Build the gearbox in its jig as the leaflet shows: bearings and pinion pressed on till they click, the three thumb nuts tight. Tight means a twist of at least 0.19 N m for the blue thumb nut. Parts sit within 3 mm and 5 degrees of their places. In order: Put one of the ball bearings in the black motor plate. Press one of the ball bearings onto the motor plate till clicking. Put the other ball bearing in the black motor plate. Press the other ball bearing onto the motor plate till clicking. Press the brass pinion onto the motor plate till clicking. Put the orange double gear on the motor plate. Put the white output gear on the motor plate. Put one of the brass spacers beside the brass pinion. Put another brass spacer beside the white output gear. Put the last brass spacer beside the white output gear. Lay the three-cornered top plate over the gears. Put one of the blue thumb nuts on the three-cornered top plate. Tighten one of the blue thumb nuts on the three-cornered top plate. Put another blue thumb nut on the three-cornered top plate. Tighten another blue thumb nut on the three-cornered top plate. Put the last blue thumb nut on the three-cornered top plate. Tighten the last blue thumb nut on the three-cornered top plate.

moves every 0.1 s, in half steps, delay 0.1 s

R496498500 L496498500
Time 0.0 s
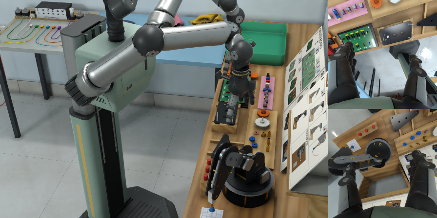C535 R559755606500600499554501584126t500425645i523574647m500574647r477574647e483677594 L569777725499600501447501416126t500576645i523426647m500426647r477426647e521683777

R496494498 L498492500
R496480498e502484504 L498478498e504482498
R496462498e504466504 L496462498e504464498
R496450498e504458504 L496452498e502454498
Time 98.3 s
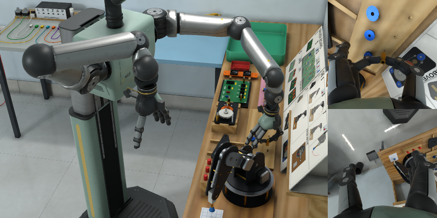C535 R482740560500600499554501584126t500425645i523574647m500574647r477574647e408666549 L597825649497600499596504526006t500514628i523421645m500491630r477416643e570724709

L436462585500482500500
L425464596500480500500e489480614
L421466600500480502500
L423466596500480502500
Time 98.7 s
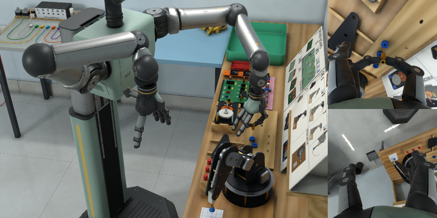C535 R482740560500600499554501584126t500425645i523574647m500574647r477574647e408666549 L583817667497600498592503539006t500514628i523422645m500491630r477416643e570720732

L423466598500478502500
L435478581500482502500
L453496557502488502500
L475504531502494502500
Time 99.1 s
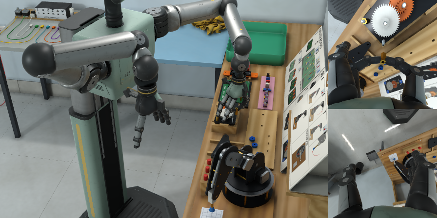C535 R481740560500600499554501584126t500425645i523574647m500574647r477574647e409665549 L568812686497600497585504552006t500514628i523422645m500491630r477416643e562718755

L489504511500498502500
hold
hold
hold
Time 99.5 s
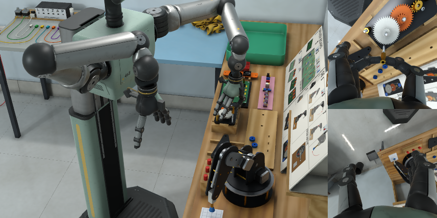C535 R482740560500600499554501584126t500425645i523574647m500574647r477574647e409665549 L566813688497600497584504554006t500514628i523422645m500491630r477416643e560719759

hold
L500504500
L500510500
L498510500
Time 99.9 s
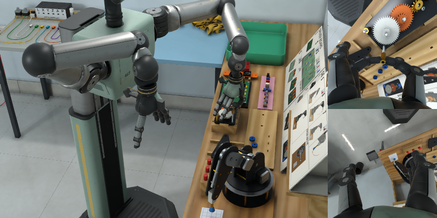C535 R482740560500600499554501584126t500425645i523574647m500574647r477574647e409665549 L566814688496600497584504554006t500514628i523422645m500491630r477416643e560719759

L498508500
L498506500
L498504500
hold
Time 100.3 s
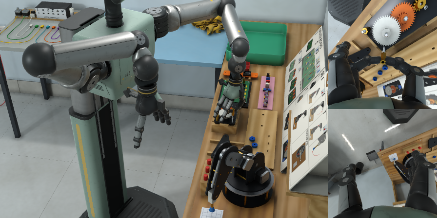C535 R482740560500600499554501584126t500425645i523574647m500574647r477574647e409665549 L566816688496600497584504554006t500514628i523422645m500491630r477416643e560720758

hold
hold
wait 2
L498512502
L498524502
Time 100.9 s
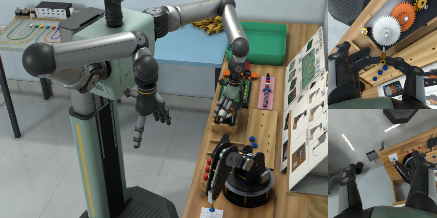C535 R482740560500600499554501584126t500425645i523574647m500574647r477574647e409665549 L566816688496600497584504554006t500514628i523422645m500491630r477416643e560720758

L498530502e505508489
L500530502e505506489
L498528500e505506489
L498524500e503512492
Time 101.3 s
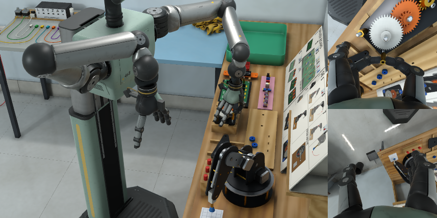C535 R482740560500600499554501584126t500425645i523574647m500574647r477574647e409666549 L566822688496600498584504554006t500514628i523422645m500491630r477416643e561722757

L498514502e502508496
L498506502
L498502500
hold
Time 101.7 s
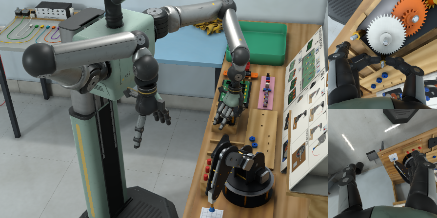C535 R482740560500600499554501584126t500425645i523574647m500574647r477574647e409666549 L566826688496600497584504553006t500514628i523422645m500491630r477416643e561723756

hold
L498502500500496500500t500494497m500510495r500498499
Lt500500501m500501500r500499500
Lt500501500m500499500
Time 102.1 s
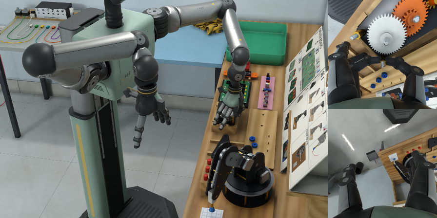C535 R482740560500600499554501584126t500425645i523574647m500574647r477574647e409666549 L566826688497600497584504555006t500514628i523422645m500490630r477415643e561723756

L498502500500502500500t500501500
Lt500501500r500501500
L498498500500502500500t500502500i500498499m500499500r500499500
Lt500505500i500494497m500494500r500497498
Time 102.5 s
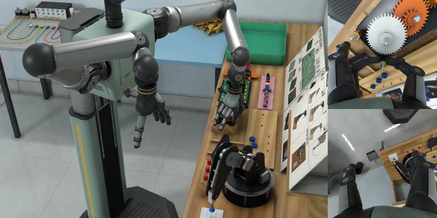C535 R482740560500600499554501584126t500425645i523574647m500574647r477574647e409666549 L566826688497600498584504554009t500516629i523422645m500489630r477416643e561723756

Lt500510501i500486492m500489500r500489493
Lt500508500i500486492r500486490
Lt500504500i500487491m500494500r500487490
L498494502t500499500i500488491m500500501r500491493
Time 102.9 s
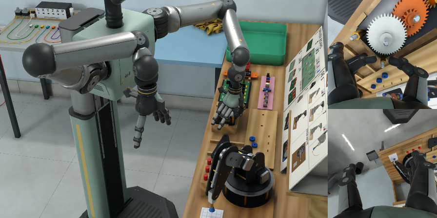C535 R482740560500600499554501584126t500425645i523574647m500574647r477574647e409666549 L566826688496600498584504554026t500523629i523409638m500479630r477405636e561723756

L498470502t500501500i500491493m500498500r500493494
L498444500t500505500m500495500r500496497
L495432494500504500500t500509501i500497498m500491500r500497498
L490438483500512500500t500511502m500489502
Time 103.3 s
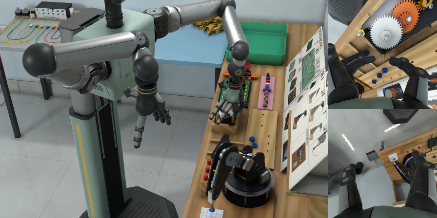C535 R482740560500600499554501584126t500425645i523574647m500574647r477574647e409666549 L566818688497600497584504553031t500525628i523398630m500476630r477399630e561721758

L481474452502532498500t500512507m500488507
L472514418504552498500t500512511m500488511
L467538403502560498500t500512513i500499499m500488513e545506381
L465546405500560496500t500512510m500489509e531512384
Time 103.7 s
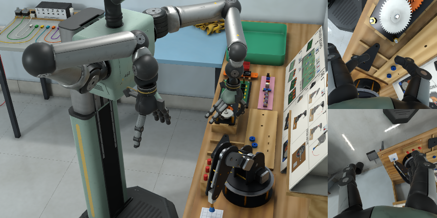C535 R482740560500600499554501584126t500425645i523574647m500574647r477574647e409666549 L562815675497600499596503527060t500539637i523399630m500461639r477398629e565719747

L465546409499560494500t500510506m500492505
L468542419500554496500
L474530436498542496500
L484520459498528498500
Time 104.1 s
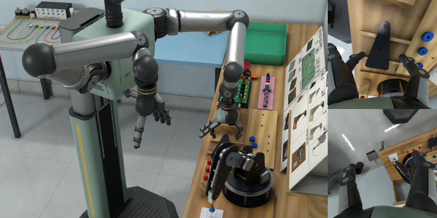C535 R482740560500600499554501584126t500425645i523574647m500574647r477574647e409665549 L555825656500600501599501485082t500551645i523399630m500451646r477398629e571723722

L492510481498514498500
hold
hold
hold
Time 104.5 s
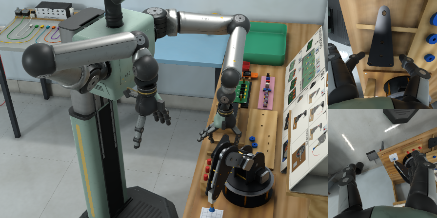C535 R482740560500600499554501584126t500425645i523574647m500574647r477574647e409665549 L554827652501600500597499475082t500550645i523399630m500451646r477398629e571725716

hold
L496514500500498502500
L494530499
L494538501
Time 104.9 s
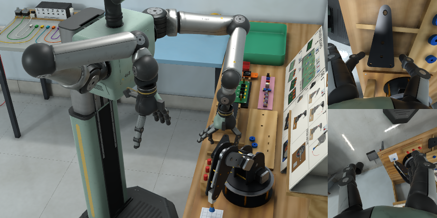C535 R481740560500600499554501584126t500425645i523574647m500574647r477574647e409665549 L553830652500600500597500476082t500550645i523399630m500451646r477398629e571726716

L496536500
L498524502
L500510502
hold
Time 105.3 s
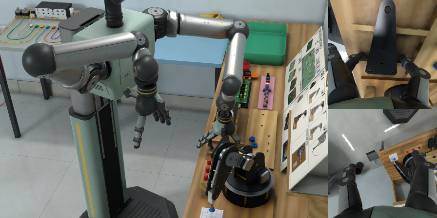C535 R482740560500600499554501584126t500425645i523574647m500574647r477574647e409665549 L553836651500600500597500476082t500550645i523399630m500451646r477398629e570730714

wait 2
Lt500497500m500504500
Lt500494498m500508497
Lt500490493m500511492
Lt500490491m500507494
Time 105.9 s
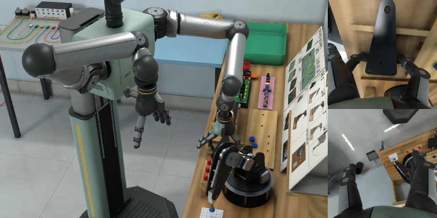C535 R482740560500600499554501584126t500425645i523574647m500574647r477574647e409665549 L553836651500600500597500476073t500547644i523399630m500457645r477398629e570730715

Lt500494493m500504493
Lt500495500i500499499m500507500
Lt500486500i500502501m500525496r500505504
Lt500475496i500505504m500537490r500506505
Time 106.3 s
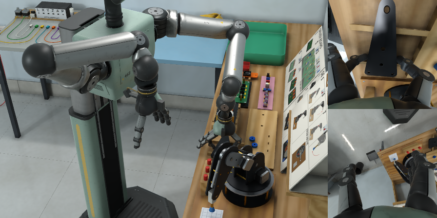C535 R482740560500600499554501584126t500425645i523574647m500574647r477574647e409665549 L553836651500600500597500476063t500541638i523399631m500461639r477398629e570730715

Lt500473494i500507505m500538487r500506505
Lt500473491i500505504m500536486r500506505
Li500503502r500506505
Lt500474491i500501501r500507505
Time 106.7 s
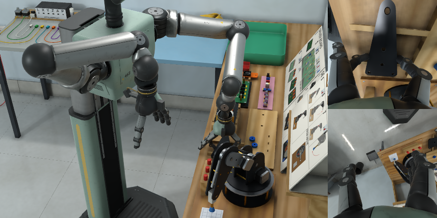C535 R482740560500600499554501584126t500425645i523574647m500574647r477574647e409665549 L553836651500600500597500476060t500540640i523409639m500463640r477405635e570730715

Li500501501r500507504
Lt500475492i500503502r500507504
L498492500i500502501r500507504
L498486502r500507504
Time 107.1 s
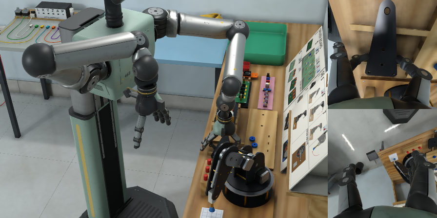C535 R482740560500600499554501584126t500425645i523574647m500574647r477574647e409665549 L553836651500600500597500476060t500540640i523412641m500463640r477413641e570730715

L498480502
L498464502
L498436502r500503501e505458506
L502422522
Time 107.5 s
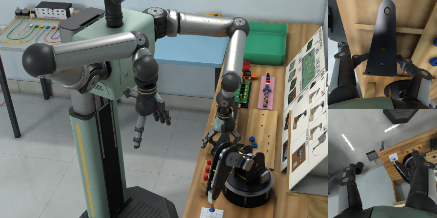C535 R482740560500600499554501584126t500425645i523574647m500574647r477574647e409665549 L553830651500600500597500476060t500540640i523416643m500463640r477419644e570728715

Re504500500 L510424559e500444562
L515440591r500502501e493442593
L517462613e481466612
L520476621e470486627
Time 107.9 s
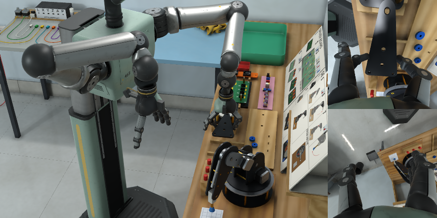C535 R481740560500600499554501584126t500425645i523574647m500574647r477574647e409666549 L555815666500600500597500476060t500540640i523416643m500463640r477422645e570715729

L520478623e458494627
L521476618
L519482617502500498500
L513496595
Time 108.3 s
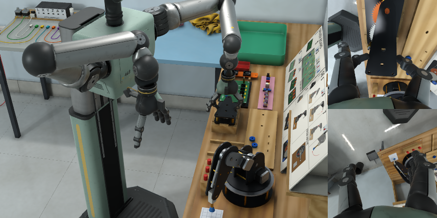C535 R482740560500600499554501584126t500425645i523574647m500574647r477574647e409665548 L560810696500600500597500476060t500540640i523416643m500463640r477423645e556714765

L508518558
L504526526
L503516506
L500502500
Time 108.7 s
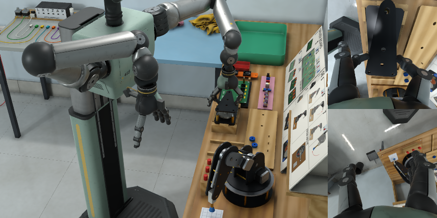C535 R482740560500600499554501584126t500425645i523574647m500574647r477574647e409665548 L561814704500600500597500476060t500540640i523416643m500463640r477423645e552716771

hold
hold
hold
hold
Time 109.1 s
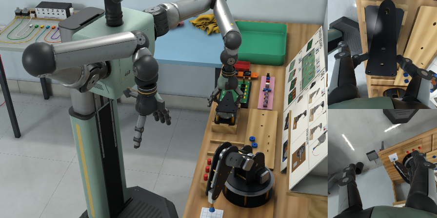C535 R482740560500600499554501584126t500425645i523574647m500574647r477574647e409665548 L561814704500600500597500476060t500540640i523416643m500463640r477423645e552717771

hold
hold
hold
L496498498
hold
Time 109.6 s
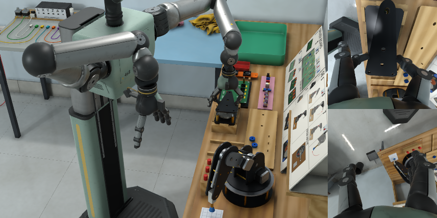C535 R482740560500600499554501584126t500425645i523574647m500574647r477574647e409665548 L561814704500600500597500476060t500540640i523416643m500463640r477423645e552717771

hold
hold
Re502508504 L496504500e500512500
L494510501500502500500
L496508500
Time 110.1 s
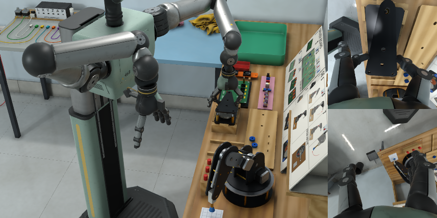C535 R482741560500600499554501584126t500425645i523574647m500574647r477574647e409666549 L561815703500600500597500476060t500540640i523416643m500463640r477423645e552718771

L498504500
L498506500
L498508500
L498508500
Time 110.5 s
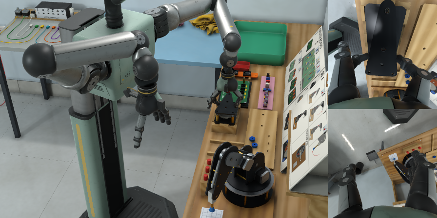C535 R482740560500600499554501584126t500425645i523574647m500574647r477574647e409666549 L561816703500600500597500475060t500540640i523416643m500463640r477423645e552719771

L498508500
hold
hold
hold
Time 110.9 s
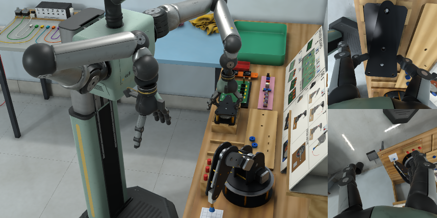C535 R482740560500600499554501584126t500425645i523574647m500574647r477574647e409666549 L561818704500600500597500475060t500540640i523416643m500463640r477423645e552719770

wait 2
L498484500
L498474500
L498480498
L496492500500500500500
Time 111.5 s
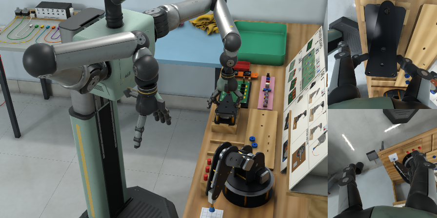C535 R482740560500600499554501584126t500425645i523574647m500574647r477574647e409666549 L561816703500600500597500475060t500540640i523416643m500463640r477423645e552719771

hold
hold
hold
L498502502
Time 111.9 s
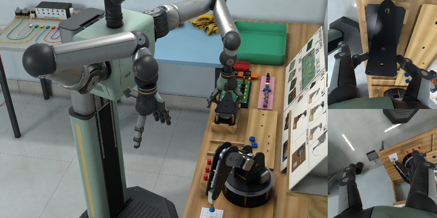C535 R482740560500600499554501584126t500425645i523574647m500574647r477574647e409666549 L561815703500600500597500475060t500540640i523416643m500463640r477423645e552718771

L500508502
L500510502500498500500
L498508500
L498508500
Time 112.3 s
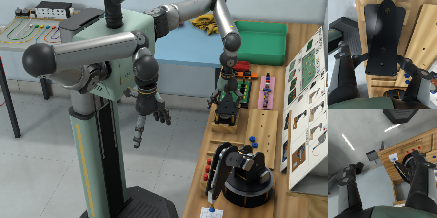C535 R482740560500600499554501584126t500425645i523574647m500574647r477574647e409666549 L561817704500600500597500476060t500540640i523416643m500463640r477423645e552719771

L498508500
hold
hold
hold
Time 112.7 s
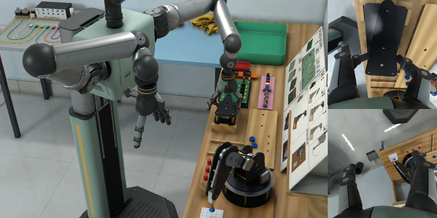C535 R482740560500600499554501584126t500425645i523574647m500574647r477574647e409666549 L561818704500600500597500476060t500540640i523416643m500463640r477423645e552719771

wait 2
L498508500
L498516500
L498512500
L498504500
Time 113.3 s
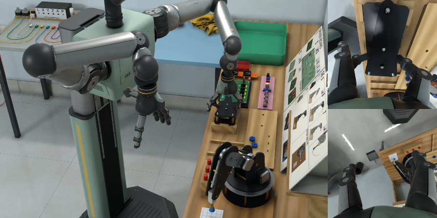C535 R482740560500600499554501584126t500425645i523574647m500574647r477574647e409666549 L561821704500600500597500476060t500540640i523416643m500463640r477423645e552720770

hold
hold
Lt500478495i500497498m500533489r500498499
Lt500491504i500495497m500516501r500492496
Lt500514509i500490493m500492510r500485491
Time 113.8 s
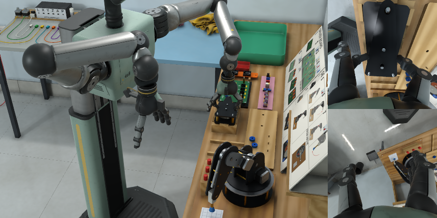C535 R482740560500600499554501584126t500425645i523574647m500574647r477574647e409666549 L561821704500600500597500476060t500541640i523416643m500463640r477422645e552720770

Lt500531505i500483488m500474508r500480488
L500504500t500532502i500488491m500468504r500482488
Li500490492r500488491
Li500495496m500484497
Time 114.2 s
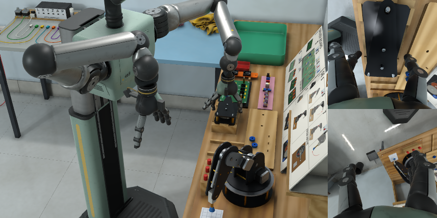C535 R482740560500600499554501584126t500425645i523574647m500574647r477574647e409666549 L561821703500600500597500476114t500568647i523404635m500437649r477401632e553720770

Lt500505499
Lt500503499i500496497r500498498
L498488502t500498499i500496496m500503499
L498470502t500493499m500508500
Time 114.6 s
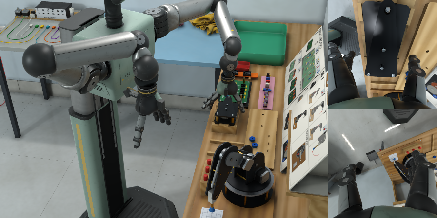C535 R482740560500600499554501584126t500425645i523574647m500574647r477574647e409666549 L561821704500600500597500476126t500575645i523401632m500427647r477399631e552720770

L498450500t500491499i500497497m500510500
L496434498t500490499m500510500r500498498
L508438483t500490500m500511500
L528458453500496500500t500492500m500511500e534470453
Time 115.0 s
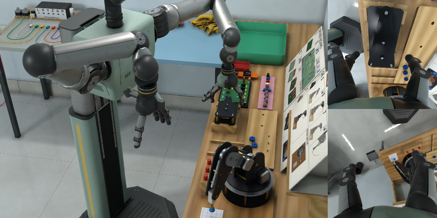C535 R481740560500600499554501584126t500425645i523574647m500574647r477574647e409666549 L562808702500600500597500476105t500563645i523401633m500441647r477399631e551717771

L545490425500494502500t500493500m500511500r500498498e554464418
L556522412500494502500t500494500m500511500e559476400
L558542410500492500500t500493500m500512500
L556548410500492498500t500492500m500512500
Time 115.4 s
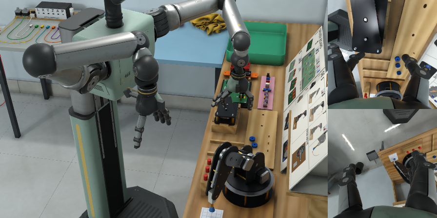C535 R482741560500600499554501584126t500425645i523574647m500574647r477574647e409666549 L572810687499600500598501481087t500557645i523401632m500452647r477400631e560712757

L552548415500492498500t500491500m500512500
L550548417498492500500t500491500m500512500
L540548434t500491500m500512500
L523548464500498498500t500491500m500505500
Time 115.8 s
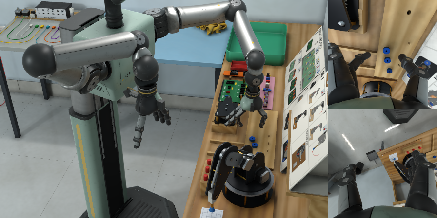C535 R482740560500600499554501584126t500425645i523574647m500574647r477574647e409666549 L584821668499600500599501487064t500548645i523401632m500466647r477400632e569716735

L507536489t500491500m500505500
L500516500t500491500m500503500
Lt500490500m500503500
Lt500489500
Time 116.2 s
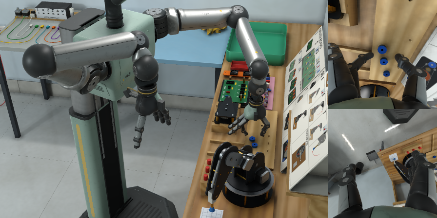C535 R482740560500600499554501584126t500425645i523574647m500574647r477574647e409666549 L586827665500600501599500487049t500538645i523401632m500472647r477400632e570720728

Lt500496499i500497497m500507498r500498498
Lt500488497i500499499m500520494r500501500
Lt500497499i500496497m500499500r500497497
Lt500497500i500497498r500497498
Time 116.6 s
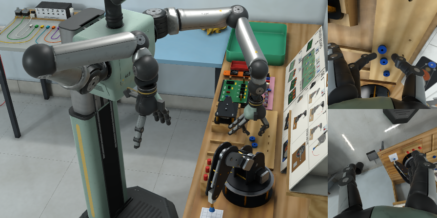C535 R482740560500600499554501584126t500425645i523574647m500574647r477574647e409666549 L586827665500600501599500487028t500529644i523402633m500484644r477402633e570720728

Li500496496m500489503r500497498
Li500498498r500496496
L498500502i500497497
L498510504r500497497
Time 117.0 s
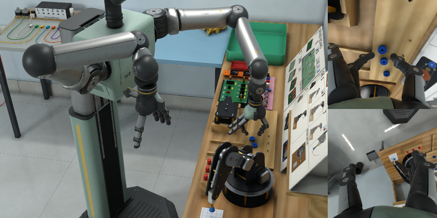C535 R482740560500600499554501584126t500425645i523574647m500574647r477574647e409666549 L586827665500600500599500487036t500528645i523401632m500474647r477400632e570720728

L497522506498498500500r500497498
L496528504
L498526502r500497497
L498518502
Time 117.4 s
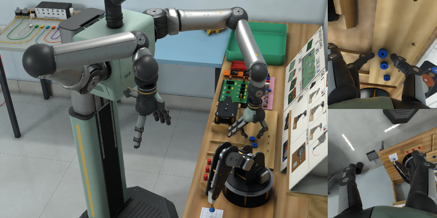C535 R482740560500600499554501584126t500425645i523574647m500574647r477574647e409666549 L585832666499600500599501488037t500528645i523400632m500474647r477399630e570722729

L498508500
hold
hold
hold
hold
